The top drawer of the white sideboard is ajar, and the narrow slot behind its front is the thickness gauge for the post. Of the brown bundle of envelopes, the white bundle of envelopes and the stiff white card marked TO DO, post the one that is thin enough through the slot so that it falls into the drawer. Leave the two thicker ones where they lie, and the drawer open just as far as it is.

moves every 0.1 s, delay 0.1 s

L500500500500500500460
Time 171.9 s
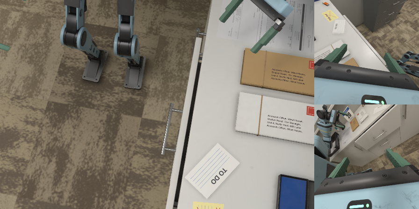C569 R421683368584554490465540415110e327700412 L551703372442563449444515582110e576705466

L500505497499498499460
L500514492499495496460
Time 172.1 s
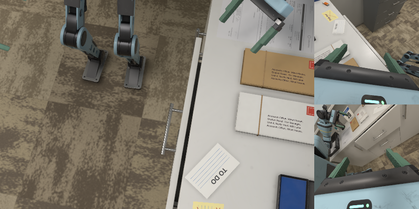C569 R421683368584554490465540415110e327700412 L551703371442563448444515581102e576705466

L500524483498492493460
L500531473497489490460
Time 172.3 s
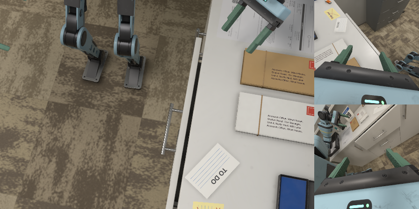C569 R421683368584554490465540415110e327700412 L551707369447565445441518579073e575706467

L499532465497487488460
L498530458498487487467
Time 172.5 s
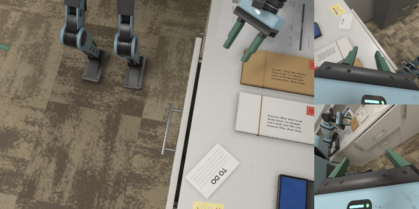C569 R421683368584554490465540415110e327700412 L550714362458567440436525573044e575706467

L496524454499489487500
L495518451500490488500
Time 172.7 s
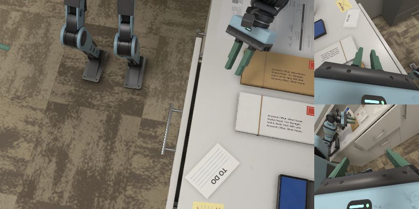C569 R421683368584554490465540415110e327700412 L550720353470570436433532567018e577704462

L494513451501492488500
L493508451502493489500
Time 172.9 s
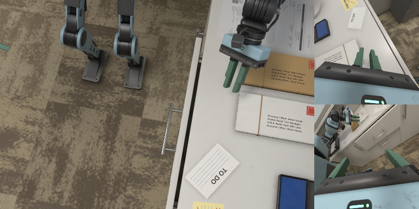C569 R421683368584554490465540415110e327700412 L548724342480573434431538562018e581699453

L495504461502495491500
L498501479501498495500
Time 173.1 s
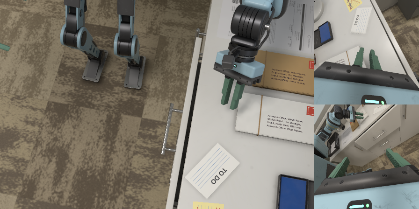C569 R421683368584554490465540415110e327700412 L547726332489575435432542560018e584690440

L499500491501499498500
L500499495
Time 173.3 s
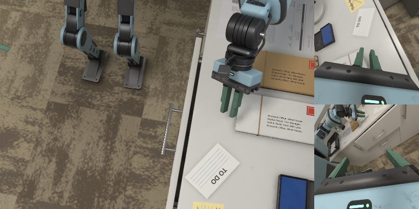C569 R421683368584554491465540415110e327700411 L547726329492576436433543560018e584683434

L500499494500500499500
L499500494500500498500
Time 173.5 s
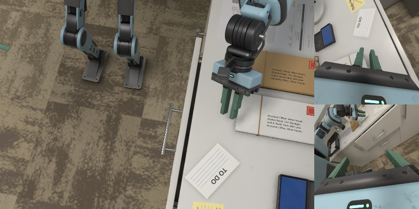C569 R421683368584554490465540415110e327700412 L547726328492577436433543560018e585681432

L499500495
L499500495501500499500
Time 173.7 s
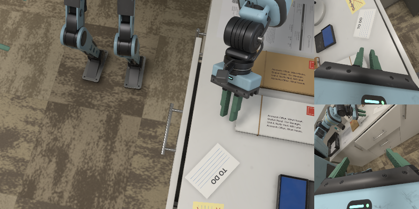C569 R421683368584554491465540415110e327700412 L546726326493577436433544560018e584679430

L499500495501500499500
L499500494e498495494
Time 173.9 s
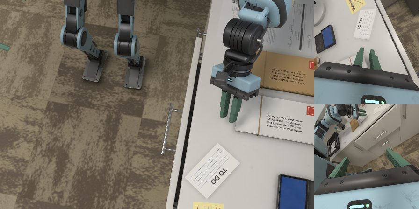C569 R421683368584554491465540415110e327700412 L546726325494577437434544560018e584677428

L499500495500500499500e498499495
L500500495e498498494
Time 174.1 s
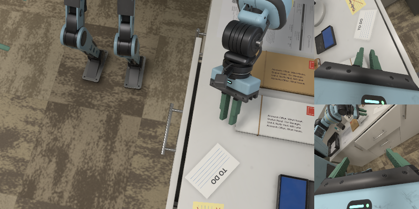C569 R421683368584554491465540415110e327700412 L546726324494577437434544560018e584675427

Re500501500 L501500495501499498500e498498493
L502500495e498499494
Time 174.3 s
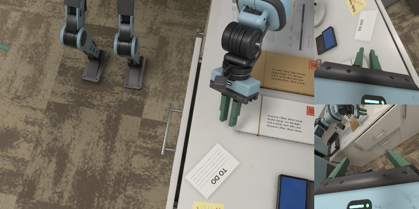C569 R421683368584554491465540415110e327700411 L546726323495578437434545561018e584675425

L502498494500499498500e498505495
L502500495e498513497
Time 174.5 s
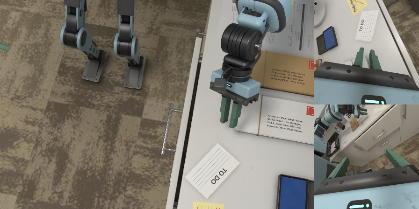C569 R421683368584554491465540415110e327700411 L546726322496578437435545561018e583674424

L500500495501500499500e497519496
L499502495e496521495
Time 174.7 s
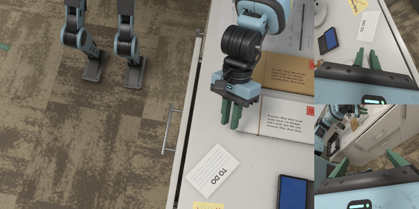C569 R421683368584554491465540415110e327700412 L546726320497578438435546561018e583677424

L499499493501500498500e494523493
L498500486502500496500e486538484
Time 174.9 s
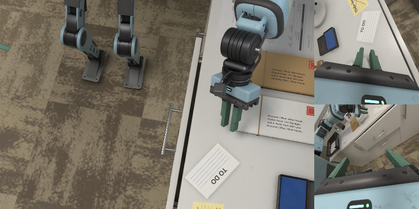C569 R421683368584554490465540415110e327700411 L545726319498579438435546561018e582682422

L497501476503501494500e476547471
L495501470504502493500e469543463
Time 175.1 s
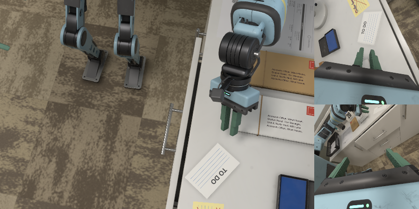C569 R421683368584554490465540415110e327700412 L545726315500580440437547562018e579689419

L494501465506504492500e463532456
L492500460507506490500
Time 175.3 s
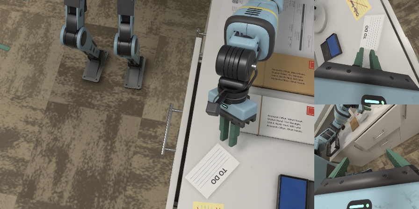C569 R421683368584554491465540415110e327700411 L544726308503582443441548565018e573699411

L492501463508509488500
L495502470508511488500
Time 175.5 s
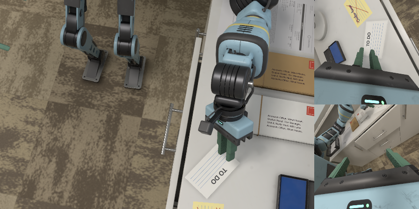C569 R421683368584554490465540415110e327700411 L541726299507585447449549571018e564703400

L498504479507512490500
L499506486506512491500
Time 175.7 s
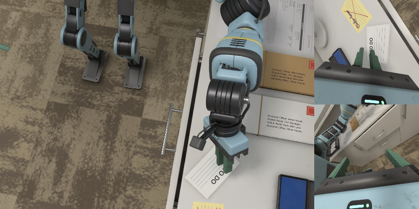C569 R421683368584554490465540415110e327700411 L540726293510587452461548578018e557702392

L500506492505509493500
L501504497503506496500
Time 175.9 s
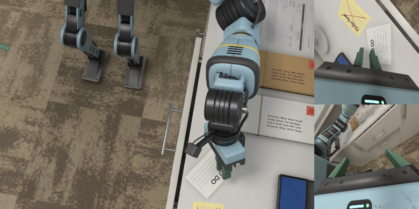C569 R421683368584554490465540415110e327700411 L540728290512589455471546584018e554700388

L501503499
L501502500500501499500
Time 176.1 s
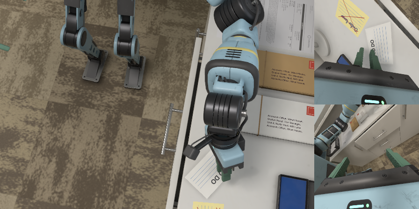C569 R421683368584554491465540415110e327700411 L540729290512589456475545586018e553700386

hold
hold
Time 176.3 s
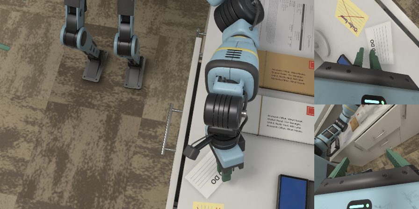C569 R421683368584554491465540415110e327700411 L540729290513589456476546586018e553700386

L497506499500501500500
L495512497500502500500
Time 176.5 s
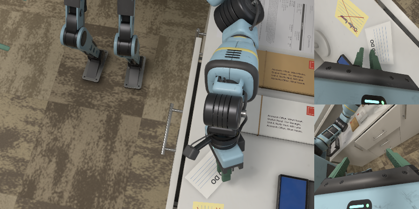C569 R421683368584554491465540415110e327700411 L540729289513589456476546586018e553700386

L495516497500502500500
L497515498
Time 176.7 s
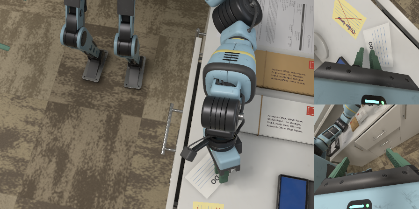C569 R421683368584554491465540415110e327700411 L539732289512589456478545586018e552701386

L499512499500501500500
L500508500
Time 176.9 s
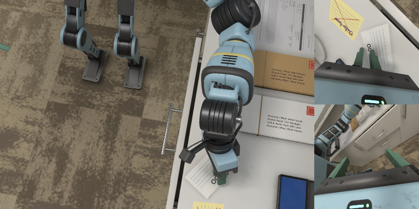C569 R421683368584554491465540415110e327700411 L538736288512589456478545586018e551702386

L500504500
hold
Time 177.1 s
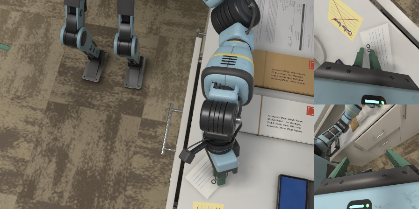C569 R421683368584554490465540415110e327700411 L538736288511589455479546586018e551703386

hold
L497503501500496500500
L494503502500491500500
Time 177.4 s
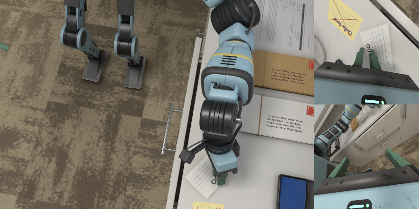C569 R421683368584554491465540415110e327700411 L538736288511589456479546586018e551703386

L491504504501488501500
L489504505501485501500
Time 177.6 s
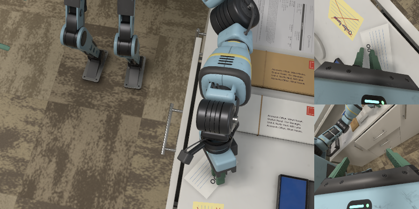C569 R421683368584554491465540415110e327700411 L537736289514589456473546585018e550703386

L488504505501484500500
L487504505501484500500e489502494
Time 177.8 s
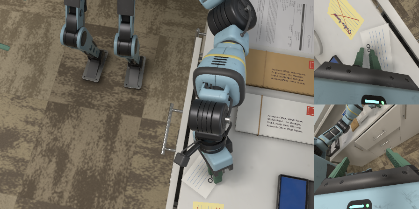C569 R421683368584554491465540415110e327700411 L536736290518589458464546581018e548704385

L487504505500484500500e489501494
L487504505500484500500
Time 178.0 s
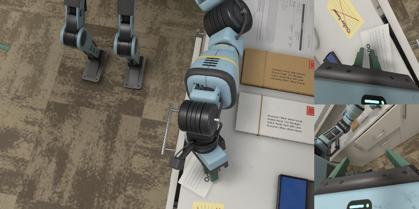C569 R421683368584554491465540415110e327700411 L533736291523589461455546576018e546704384

L487505505501484500500
L488505506501484501500
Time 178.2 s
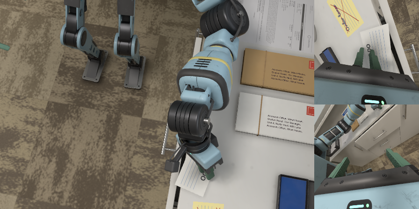C569 R421683368584554490465540415110e327700412 L530736292528589463446546570018e543705382

L490505505501487501500
L493505503501491500500
